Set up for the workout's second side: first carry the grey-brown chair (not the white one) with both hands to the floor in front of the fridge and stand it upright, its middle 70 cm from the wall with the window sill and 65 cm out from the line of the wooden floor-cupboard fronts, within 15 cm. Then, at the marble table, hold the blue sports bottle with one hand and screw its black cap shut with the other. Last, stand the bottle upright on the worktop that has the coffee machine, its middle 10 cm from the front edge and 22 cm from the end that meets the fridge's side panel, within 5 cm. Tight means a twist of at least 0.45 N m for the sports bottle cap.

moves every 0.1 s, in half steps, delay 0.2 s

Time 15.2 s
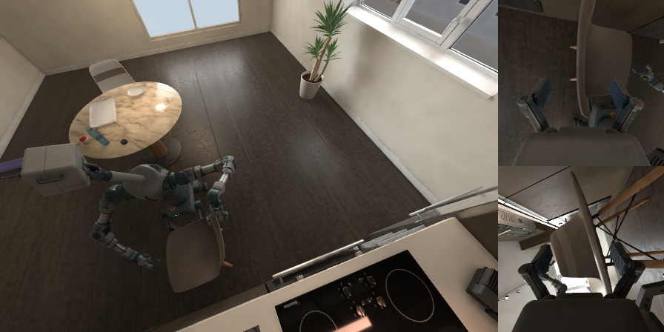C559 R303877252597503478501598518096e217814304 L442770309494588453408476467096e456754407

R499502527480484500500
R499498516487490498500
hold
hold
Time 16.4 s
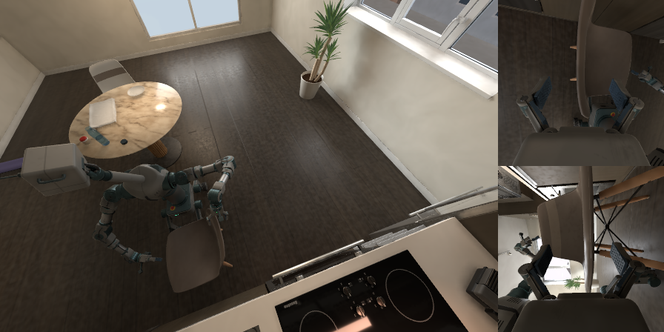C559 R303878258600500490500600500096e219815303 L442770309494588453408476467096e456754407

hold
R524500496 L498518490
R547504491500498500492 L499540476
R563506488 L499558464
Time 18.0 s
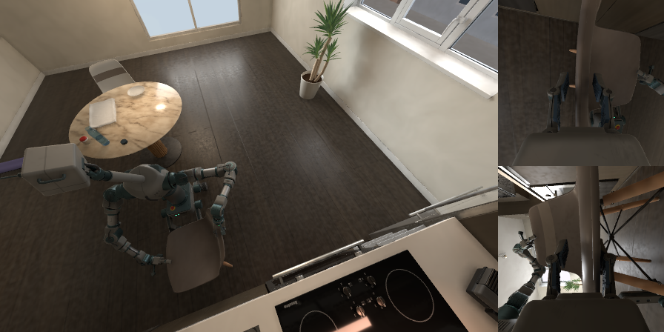C559 R329879254600501492499600500030e238820298 L441795294494588453408476468026e458760399

R498486498
hold
hold
hold
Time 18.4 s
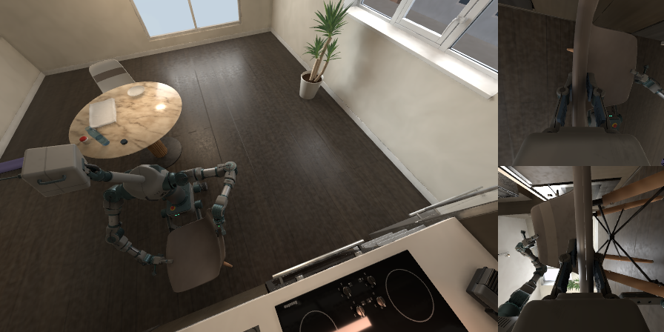C559 R329881254600498492502600500013e239822299 L441795294491588453409473467018e458760399

R495474497 L501482504
R495460497 L501468504
R497448496 L499452504
R500446500498500502500 L497442507
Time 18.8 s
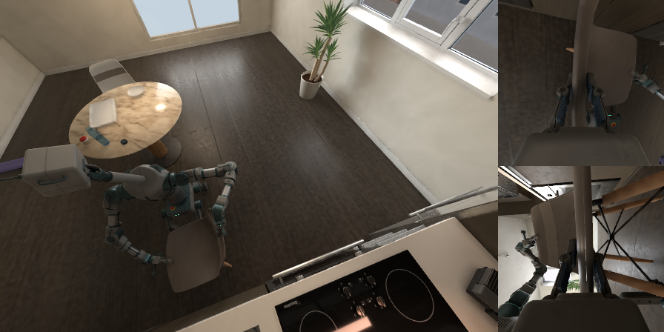C559 R329878254600499491501600500013e236820298 L441794294490588453410472467018e458760399

R498444502 L496438509
R498448500 L495444507
R498454500 L497450507
R498462502 L497458507
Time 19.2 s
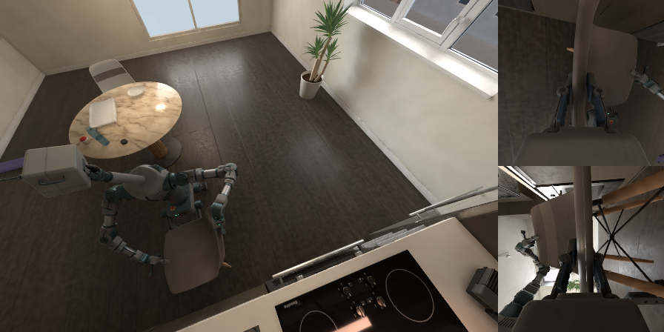C559 R329868254600499491501600500013e229815297 L441784294490588453410472467018e458761396

R498472502 L499468506
hold
hold
L498486509499500486500
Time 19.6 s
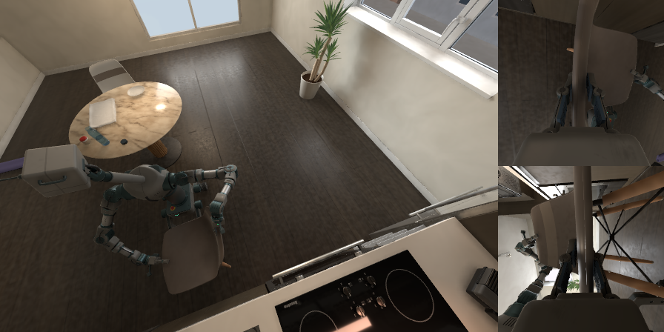C559 R329864254600499491501600500013e226814297 L441780294490588453410472467019e458762394

L498486509
hold
hold
L497486507501498485500
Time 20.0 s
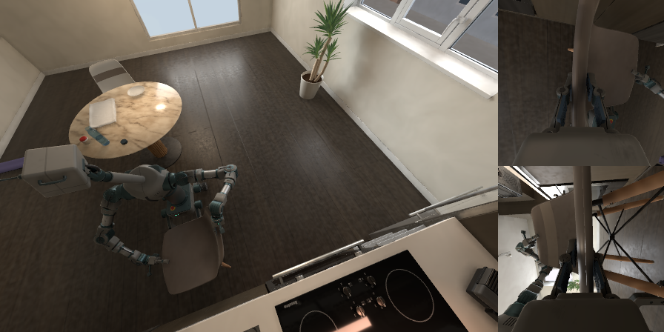C559 R329864254600498491502600500013e227814297 L441780294491588453409473468019e458761395

B500502501
B499507502
B498515504
B498523507
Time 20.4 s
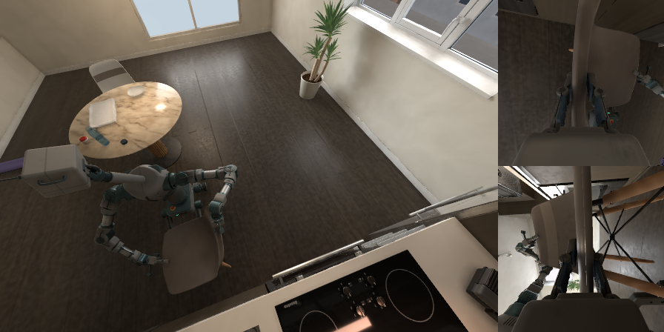C559 R331865254600498492502600500013e228814297 L443780295493588453409475467020e460762395

B497531510
B495538512
B494545513
B494550515
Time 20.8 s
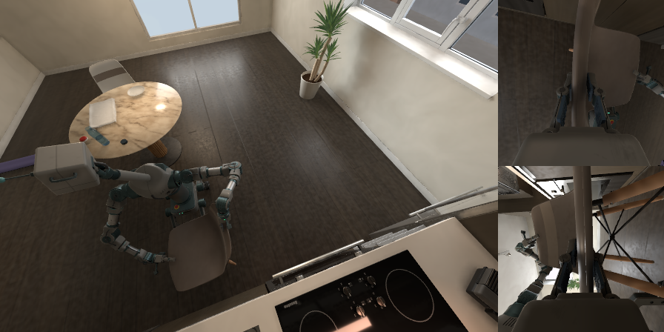C559 R346865259600498494502600500013e243814299 L457780303494588453410475464020e472762404

B494555517
B493559519
B492563520
L500486510500498488500 B491566521
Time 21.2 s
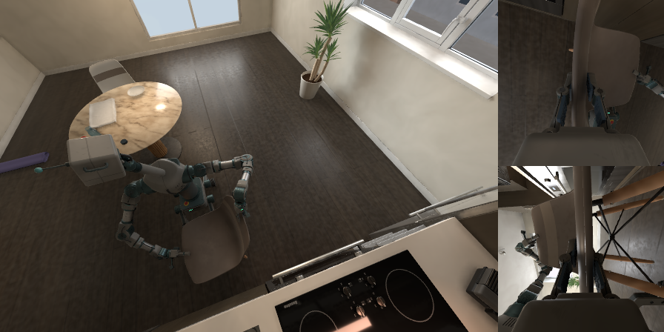C559 R376865270600498499502600500013e271814305 L485780319497588453412475460020e494762421

B491569522
L500488508 B491570522
B491570522
R498490502 B491568522
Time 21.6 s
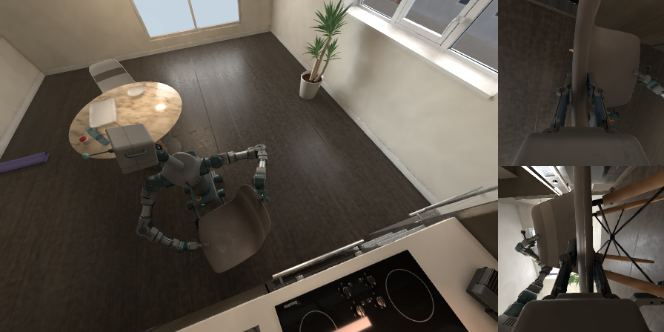C559 R413865286600498506502600500013e305814314 L518780343500588452415475454020e520762444

B492566521
B492564520
B492561519
B493557518
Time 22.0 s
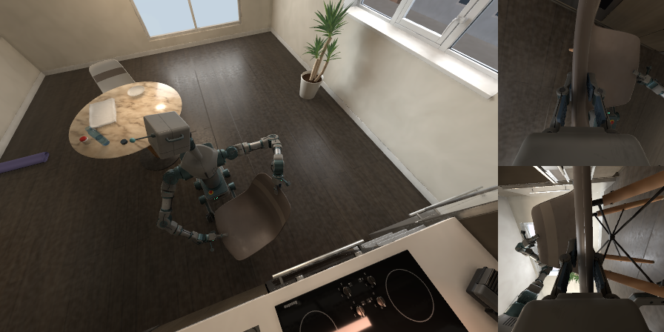C559 R447865304599498513502600500013e338814324 L549781367503588452418475449020e544762469

L493484505502498487500 B494552516
B495546514
B495539513
L493482503 B496532511
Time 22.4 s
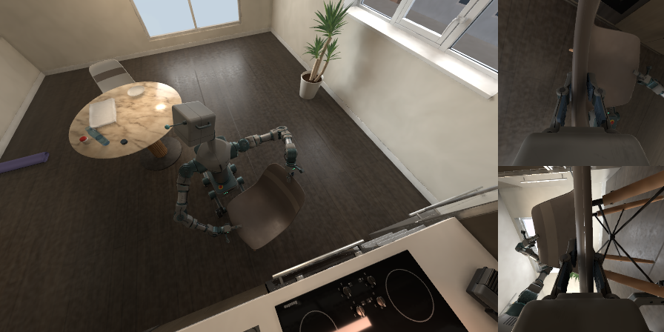C559 R474865320598498518502600500013e363814334 L572781388505588452420475445020e562762489

B497525508
B498517505
B499509503
B500504501
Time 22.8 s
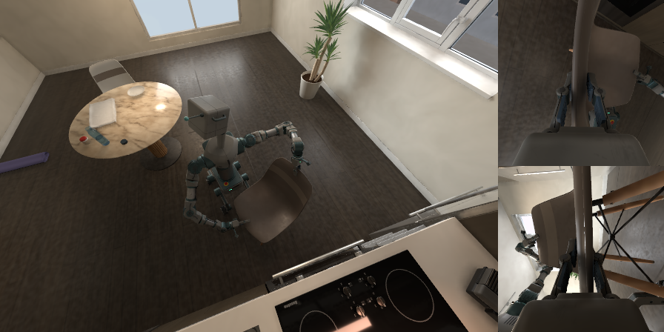C559 R486865328598498520502600500013e376814340 L583781399506588453422475443020e570762499

B502503501
B505507503
B508512504
B511517505
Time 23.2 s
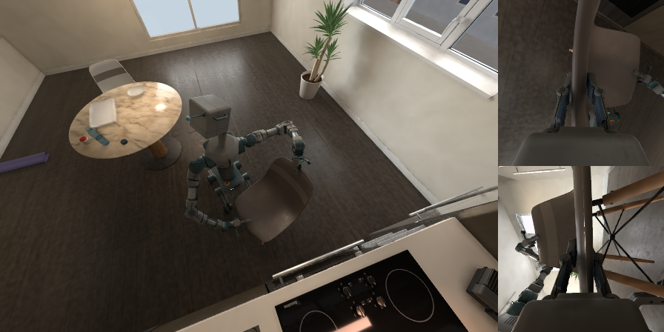C559 R488865328598498521502600501013e379814340 L584780399508588453422476442020e572762500

B513520507
B515523509
B518527510
B520530511
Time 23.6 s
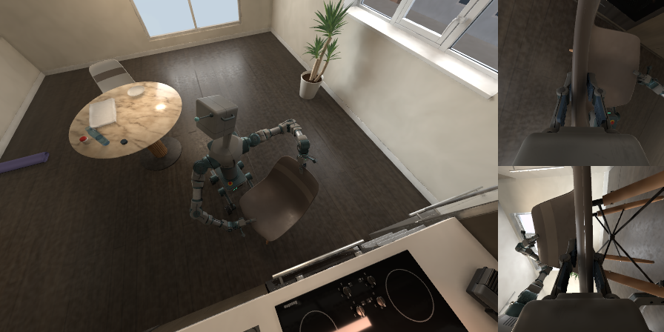C559 R502865329597498523502600500013e392814338 L596780403508588453423475441020e581761504

B522534513
B524537515
B527541516
L500488508502498489500 B529544516
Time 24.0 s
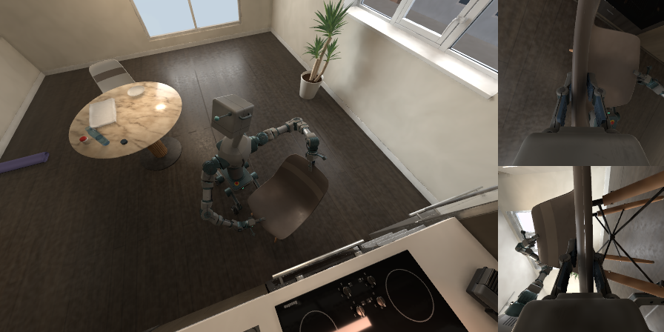C559 R528865332596498527502600500013e414814336 L619780410510588453426475437020e597761509

B530547517
B532550519
B533552520
L497486507 B535554520
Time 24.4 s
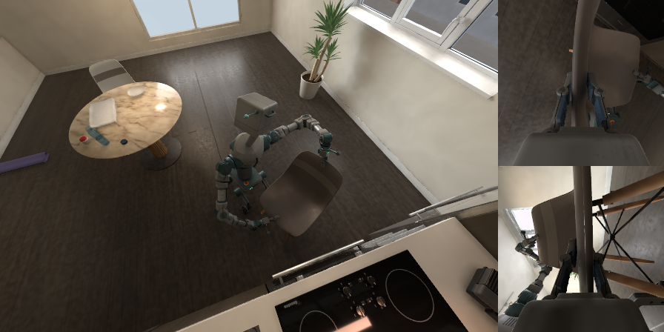C559 R556865336595498532502600500013e445814335 L643780418513588454429475434020e618761517

B536556521
B537558522
B538559522
B538560522
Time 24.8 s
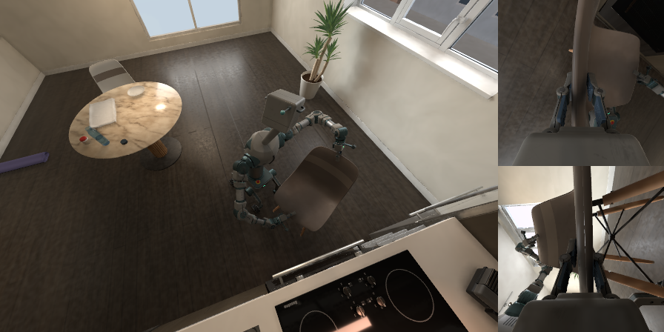C559 R598865345592498538502600501013e482814336 L678780433516588455434475429020e643761529

B539561523
L495486507504498489500 B540562523
B540563523
B539563524
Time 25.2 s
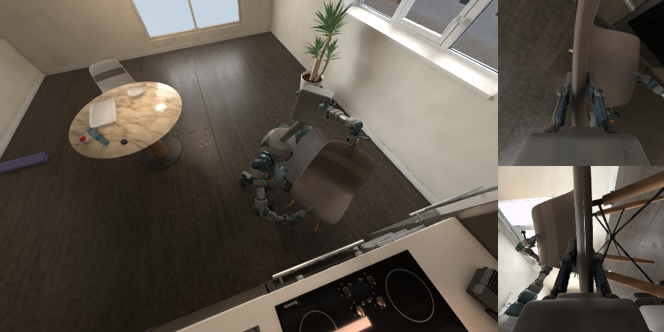C559 R633865355590498544502600501013e523814339 L708780448519588455439475425020e670761543

B539562524
B539561523
B539561523
B538560522
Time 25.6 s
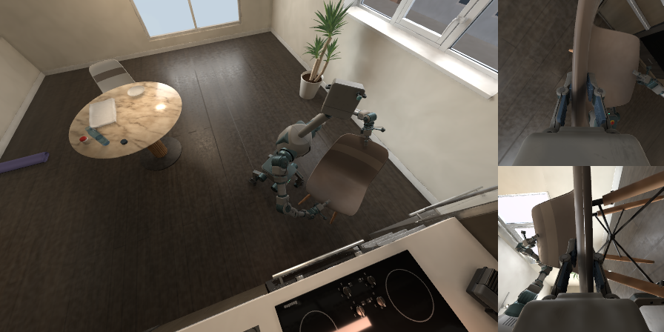C559 R673865370586498551502600501013e564814346 L741781468522588457444475421020e696761560

L493484503504498489500 B538559522
B537557521
B535555521
B534553520
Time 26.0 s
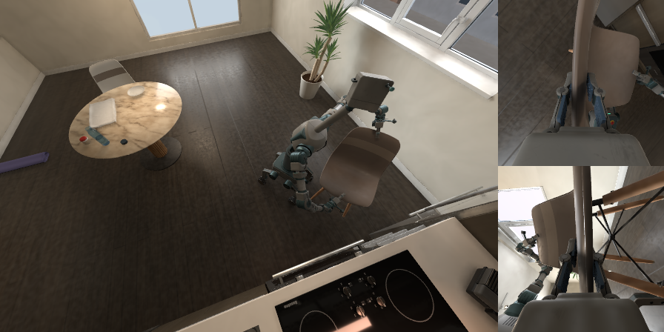C559 R709865386583498556502600501013e602814354 L770781488525587458449474418020e719761577

B533551519
L493484503 B531548518
B529545517
B527543516
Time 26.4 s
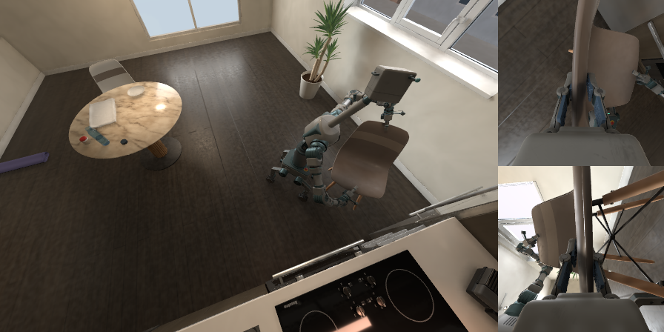C559 R740865402579498561502600501013e635814364 L795781508527587459454474415020e738761594

B525540515
B524536514
B522533513
B519529511
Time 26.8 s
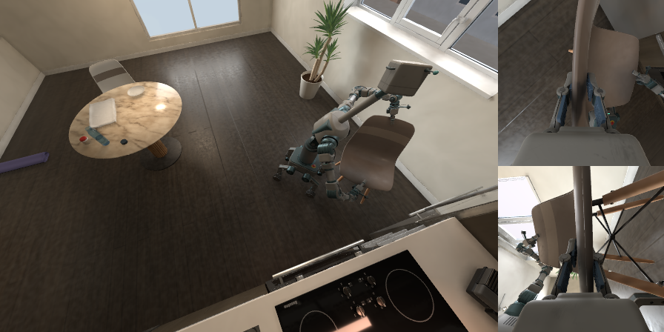C559 R763865416576498565502600501013e660814373 L813781524529587460459474413020e753761607

B516525509
B514522508
B512518507
B509514505
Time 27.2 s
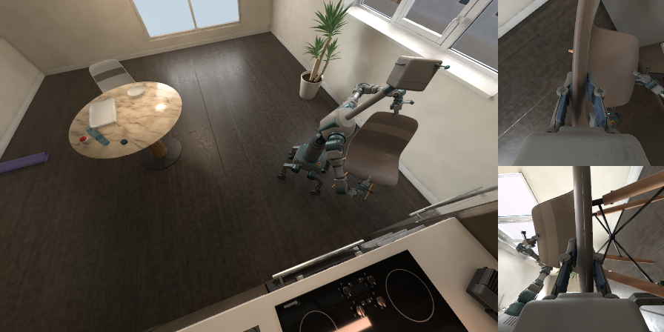C559 R778865425574498567502600501013e677814380 L825780535530587461461474412020e762761617

B506509504
B504505502
hold
hold
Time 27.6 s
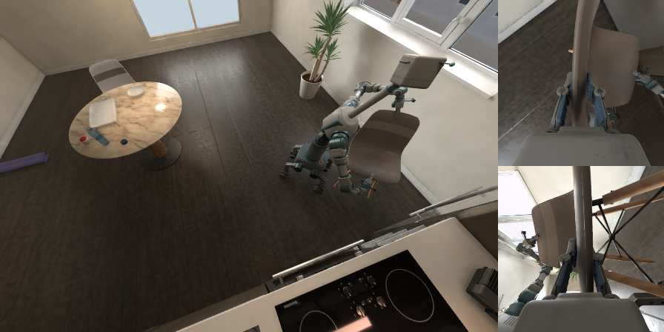C559 R784865430573498568502600501013e683814383 L829781540531587462462474411020e766761620

hold
hold
hold
R496506501500500500500 L493502503500498492500
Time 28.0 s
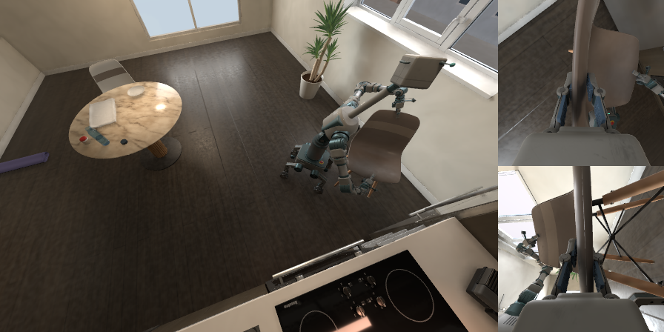C559 R784865429573498568502600501013e683814382 L829780539531587462462474411020e766761620

R496522501 L492520501
R496536503 L493532503
R501536504 L493530503
R499528504 L491522504509500492500
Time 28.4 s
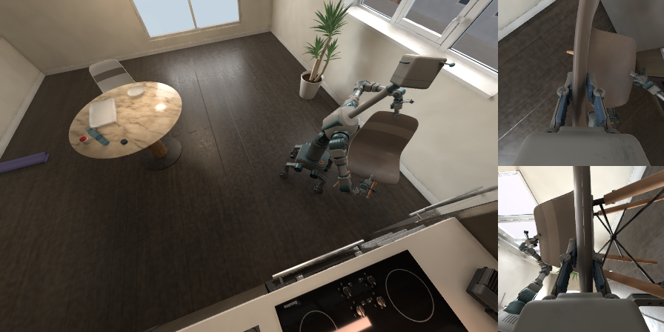C559 R784872429573496568503600503012e685818387 L829788539531586459462471412019e762759623

R498518502 L491514504
R500514502 L493508503
R500518502496502503540 L494516501509500502540
R498510502496502503540 L494506501509500502540
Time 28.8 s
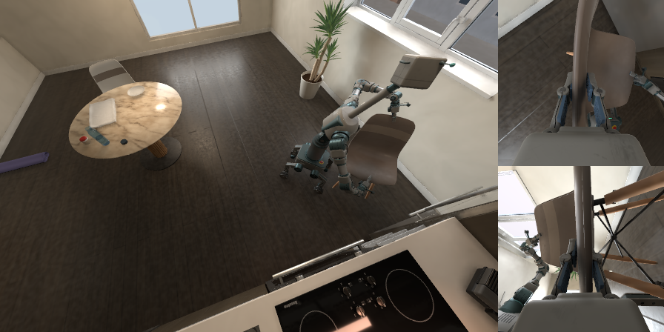C559 R783878429573495568503600503012e688822392 L829794540532585459462472412019e760757624

R496502501495500505540 L491500504510500500539
L494502503
hold
hold
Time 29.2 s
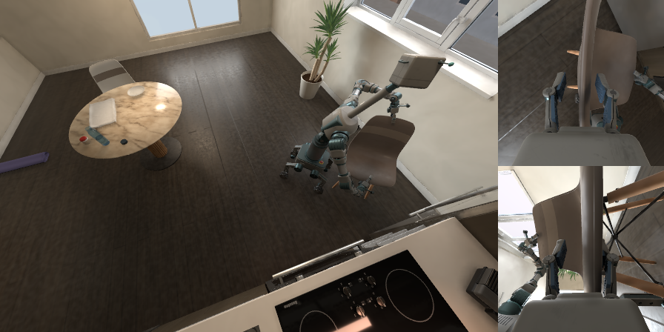C559 R783879429573497568502600502060e689822393 L829795540531587461463474411060e761759623

hold
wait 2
R500494500
R502492498 L498492498
hold
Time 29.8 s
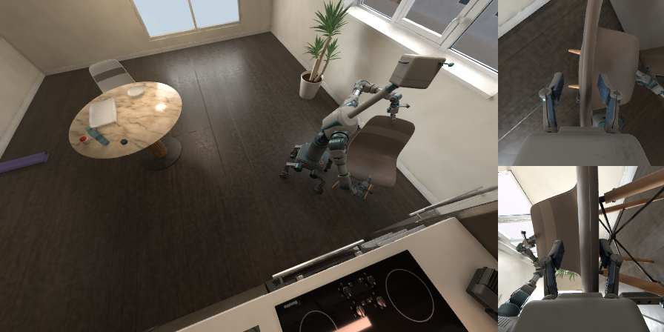C559 R783880429573498568501600501060e689822393 L829796540531587462463475411060e762759623

hold
R498494500 L498494498
hold
R495494497500500498503 L498492500500500498503
R480494481 L494488503
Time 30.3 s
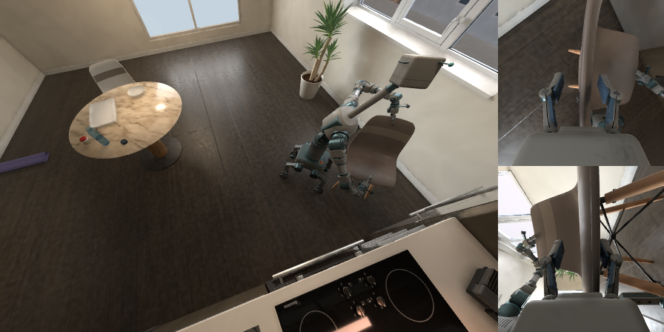C559 R784879429573498568501600501060e689822393 L829795539531587462463475411060e762760622

R461494465500502500508 L493482505500500500505
R441488446498502502500e458478459 L491474506
R432480440496500501500 L489470508500500500504
R449472455484500499500 L487466509502500500500
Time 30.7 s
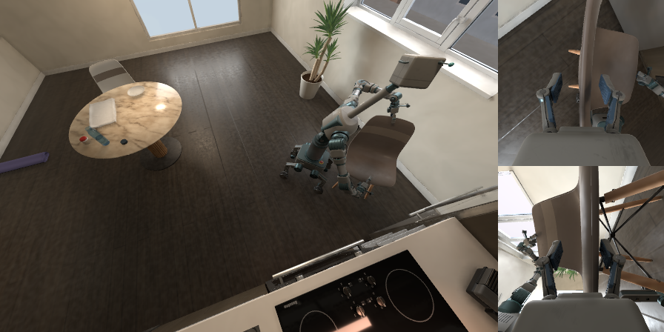C559 R778879424574498567501600501070e682820387 L828793540531587462463474411065e761758623

R470470479471498497500 L486464511502500500505
R484466493465496497500 L486460513
R489462496463496497500 L484456513502500500505
R489458498463494497500 L485456505
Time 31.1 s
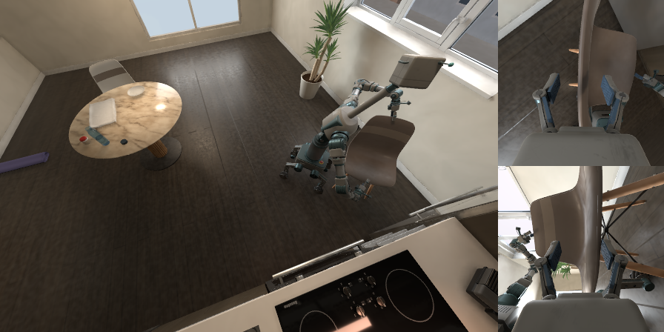C559 R768874416574509567501599485070e672810377 L826787543531587463463475411075e759756624

R492456500463494497500 L487460496500502498500
R492456501463492497500 L490470488499504492500
R493456503463490499500 L492478481498506488503
R492454501465488499500 L495482474495508487500
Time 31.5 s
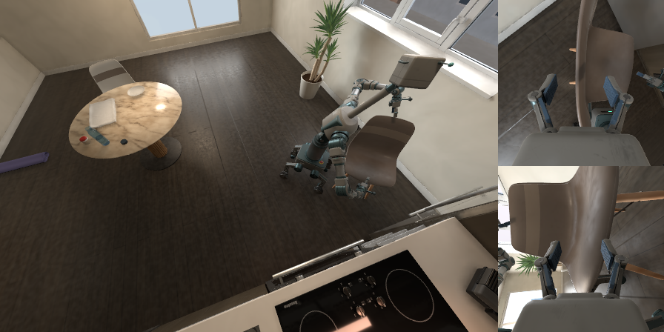C559 R767865416571527564504590457070e667798370 L823778543532587463461476411080e759756624

R492456501465488499500 L496486470495508487500
R492456501465486499500 L496488466495506487500
R493456503465484500500 L497490464495506487500
R494456501465484500500 L498490466495508487500
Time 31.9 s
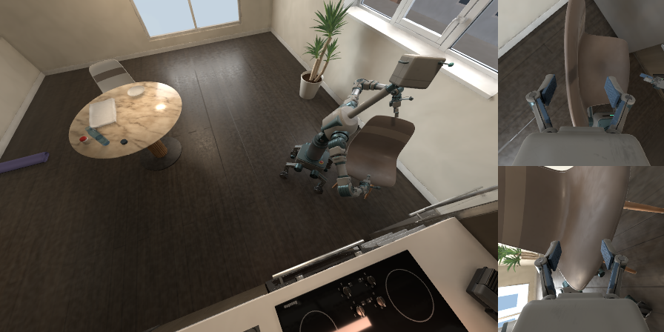C559 R765856417567544560509575435070e668784364 L823776537539583459454478414083e761757623

R494456501464482501500 L498490466495508487503
R493456503466482502500 L496490466495506487500
R494458501468482504503 L496490466495506487503
R494466501472484503500 L497490472498506488500
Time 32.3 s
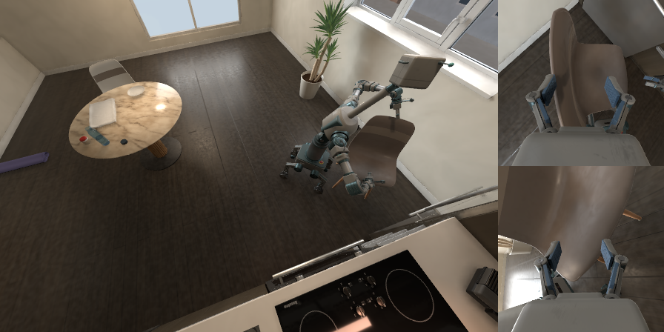C559 R764847418560559554518556419070e676762363 L822774529544577454448480417086e764760621

R496472501478486504500 L498492478498504490500
R496476503482488503500e525454514 L499492482497504493500
R496472503482486503500e510470508 L496492480497504493500
R495466505478484504500e510464510 L495492474496506491500
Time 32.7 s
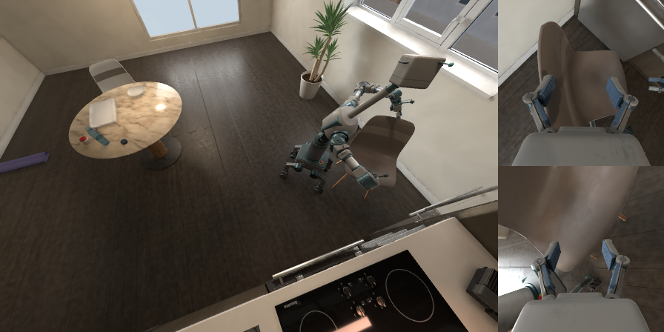C559 R764840418553570549526541413073e683746366 L822773523549572451444483419088e767762619

R497460505472480505503e517454517 L496492468496506489503
R497458505471478506500e516456517 L498490466495506487500
R497456505471476506500e509468513 L497488464495508487500
R493456507471474508500e505484507 L495488464495508487500
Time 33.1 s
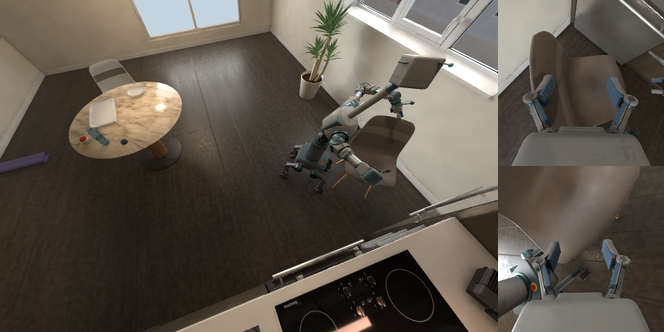C559 R763832419543581540539524411076e685736369 L822772516552566446438485423091e770765617

R495458507473474507503e507496503 L498490466497506486500e523516481
R497458507475474509500e509500502 L497490464497506484500
R495456507475474509500e513506502 L495488464495508485500
R496456509475472509500e517506503 L495490464495508487500
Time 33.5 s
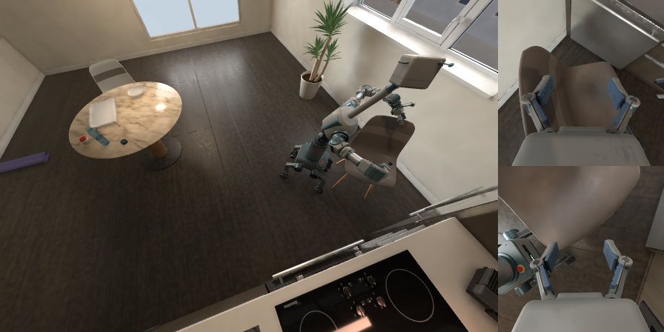C559 R763824421533589531553509416079e686733371 L822770510555560442434490426091e775768613

R497456507478472510503e524502508 L496488466495506487504
R497458507478472512500e532490516 L498492466495506487500
R497454507478472514500 L498490468495506487500
R495452507480472514500 L495490472496506489500
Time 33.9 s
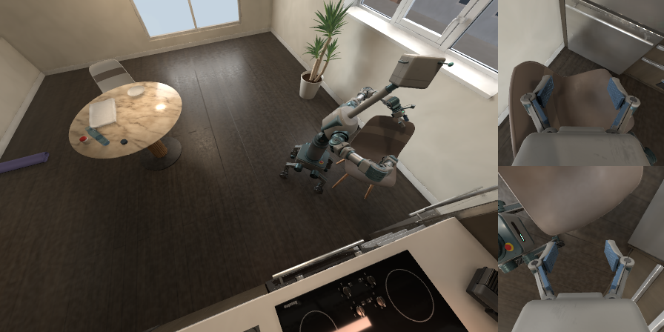C559 R762814422520596519569500428082e689732372 L822769502558552437429494430094e779771608

R495456507480472514503 L496490476496506491500
R495460505482472514500 L496492478497504493500
R495464505486476513500 L497494482499502494500
R497472505490484510500 L497494486499502494500
